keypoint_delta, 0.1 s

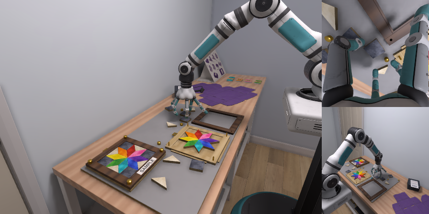R 126 452 961, 0 100 0, -60 0 -80, 89, tips 0 -53 147, 109 -35 132, 31 43 146, -31 43 147, -113 -37 129. Base. Camera 520, -1 40 92, 100 3 0

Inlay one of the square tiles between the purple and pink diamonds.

R499509500497500496503500503t500502500i504499496m499499500r501498500l500500501
